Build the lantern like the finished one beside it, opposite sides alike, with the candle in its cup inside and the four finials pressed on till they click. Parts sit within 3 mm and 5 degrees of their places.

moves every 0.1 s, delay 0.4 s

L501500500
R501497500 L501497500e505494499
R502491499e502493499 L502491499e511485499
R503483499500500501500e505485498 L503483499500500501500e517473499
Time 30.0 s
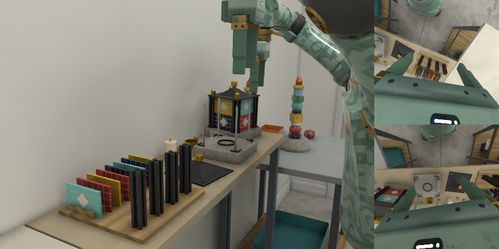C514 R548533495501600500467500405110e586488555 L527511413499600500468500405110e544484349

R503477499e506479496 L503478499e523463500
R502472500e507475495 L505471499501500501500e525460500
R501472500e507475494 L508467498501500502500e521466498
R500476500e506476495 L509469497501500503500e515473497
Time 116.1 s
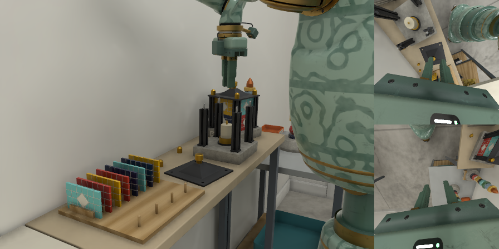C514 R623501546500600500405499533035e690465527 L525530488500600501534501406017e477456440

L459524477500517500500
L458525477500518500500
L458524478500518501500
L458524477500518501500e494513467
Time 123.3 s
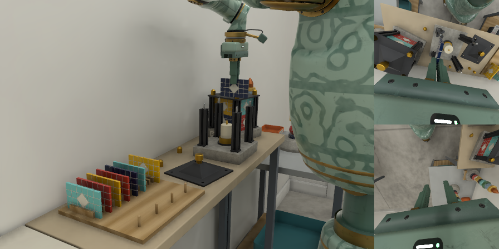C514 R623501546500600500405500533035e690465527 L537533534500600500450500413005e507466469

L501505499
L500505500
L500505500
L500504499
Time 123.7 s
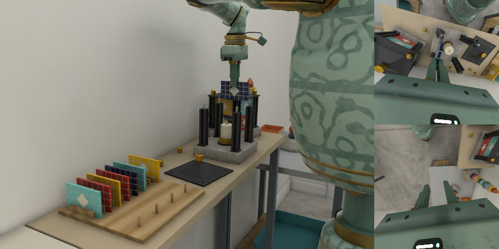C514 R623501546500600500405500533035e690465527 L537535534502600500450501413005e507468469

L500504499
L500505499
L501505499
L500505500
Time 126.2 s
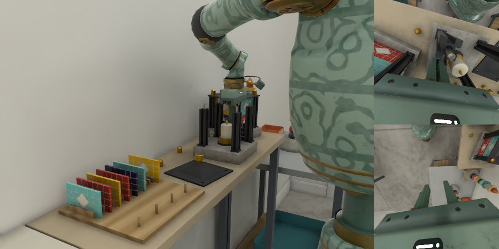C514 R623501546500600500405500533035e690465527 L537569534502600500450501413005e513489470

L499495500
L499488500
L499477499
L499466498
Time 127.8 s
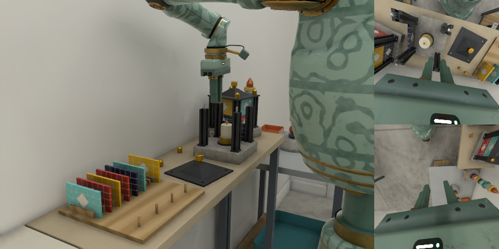C514 R623501546500600500405499533035e690465527 L519545512502600501450502413018e485470453

L464511457499500501500
L465511458
L465511458
L464511458
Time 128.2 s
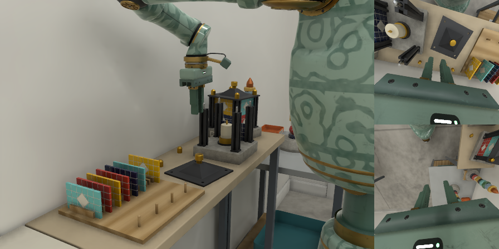C514 R623501546500600500405500533035e690465527 L504550494502600501450502413018e473471436

L464511458
L465511458
L465511458500499501500
L465511459
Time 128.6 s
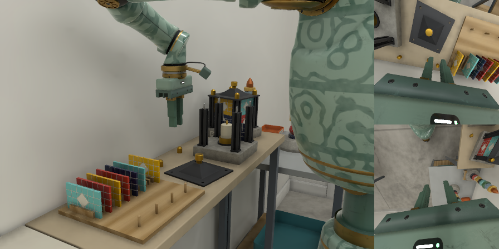C514 R623501546500600500405499533035e690465527 L489555477501600500450501413018e466472416

L464511459
L464511458
L466511461
L470511465500500501500
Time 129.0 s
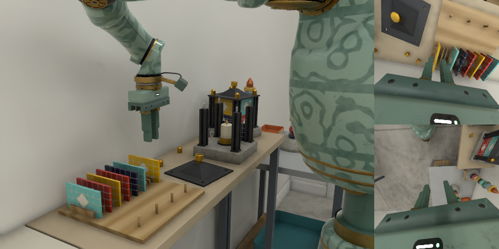C514 R623501546500600500405499533035e690465527 L474560459501600501451501413018e464473397

L478511474
L489511486
L496509495
hold
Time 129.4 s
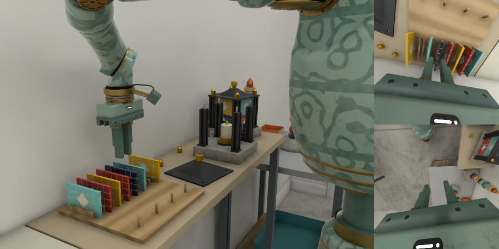C514 R623501546500600500405499533035e690465527 L460564442501600501451501413018e466475380

hold
hold
hold
hold
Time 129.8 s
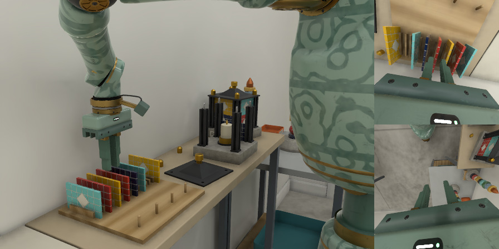C514 R623501546500600500405500533035e690465527 L455569437500600500451501413018e467476376

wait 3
L501507501
L501514501
L500517501499500500500
L500515500
L501510499
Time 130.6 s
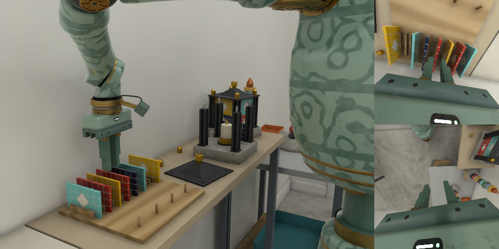C514 R623501546500600500405500533035e690465527 L455569437500600500451500413018e467476376

hold
L500500500
hold
L500499500500500500482
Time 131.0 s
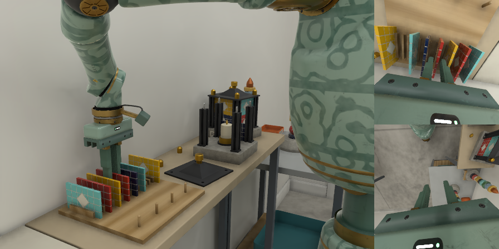C514 R623501546500600500405500533035e690465527 L455575438500600499451500413018e466478380

hold
hold
hold
L500499500
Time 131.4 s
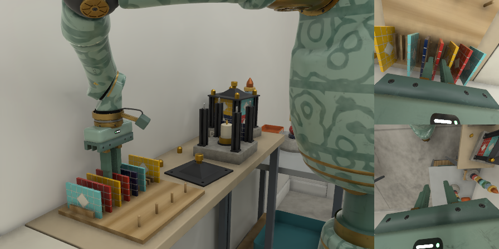C514 R623501546500600500405500533035e690465527 L455576438500600500451500413018e466478380

L500492500
L500483500
L502471501
L503462503500498500500
L509459509500495500500
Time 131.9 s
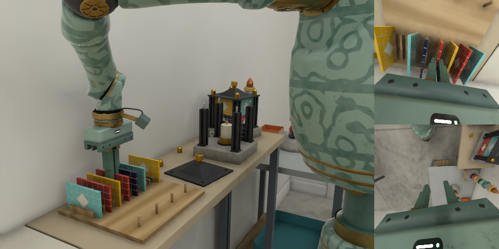C514 R623501546500600500405500533035e690465527 L455576437500600499451500413005e466478380

L517461515500491500500
L526469523500487500500
L533477529500484500500
L537483533499482500500
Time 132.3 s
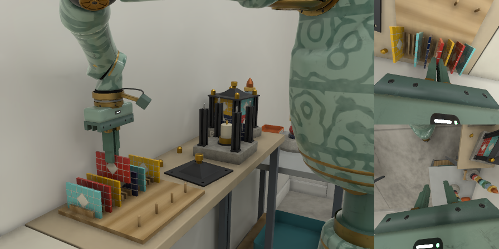C514 R623501546500600500405500533035e690465527 L456563438500600500453500412005e467475375

L537487533500481499500
L537488533500481499500
L537488532500481499500
L538488532500481500500
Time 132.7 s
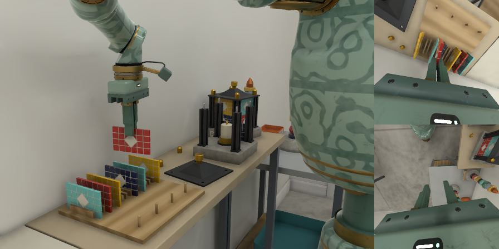C514 R623501546500600500405500533035e690465527 L467551448499600500471500404005e466473378

L538488532500481500500e500496542
L537488532500481500500e503497544
L536488533501480500500e505498542
L537488533501480500500e508498544
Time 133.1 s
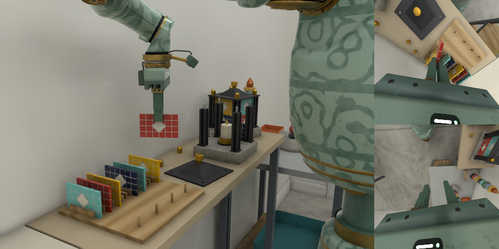C514 R623501546500600500405500533035e690465527 L483546462500600499498499400005e464472393

L537488532500481500500
L537488532500481500500
L537488533501481500500
L537488532501481499500
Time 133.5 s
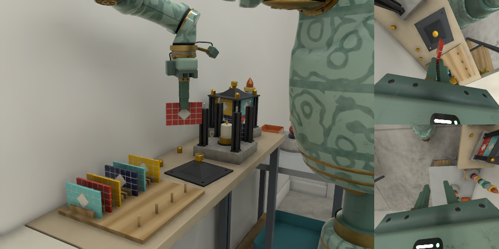C514 R623501546500600500405500533035e690465527 L498541476499600500526500403005e465471412

L537488532500481499500
L537488532500481500500
L537488533501481501500
L537488533501481500500
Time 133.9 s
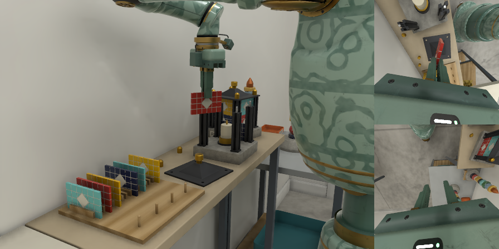C514 R623501546500600500405500533035e690465527 L514536490500600500551500414005e470470430

L536489531500482500500
L532495528501484500500
L526503523501487500500
L515509514501492500500
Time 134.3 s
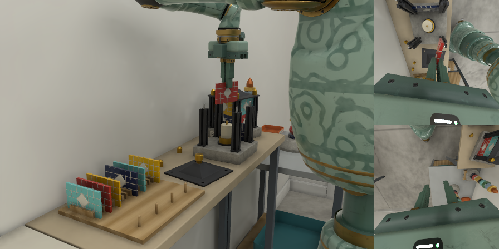C514 R623501546500600500405500533035e690465527 L529531504500600500573500432005e480470447

L506510505
L501507500501499500500
L499502499
L499499499500500500500
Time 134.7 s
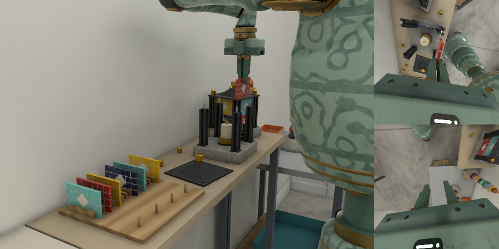C514 R623501546500600500405500533035e690465527 L542530515500600499586500449005e493471460

hold
hold
hold
hold
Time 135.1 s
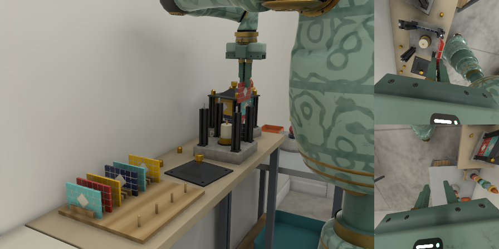C514 R623501546500600500405500533035e690465527 L542533515500600500587500451005e494473461

L500501500
L500503500
L500505499501500500500
L500505499
L500505499
L501505499
L501505499
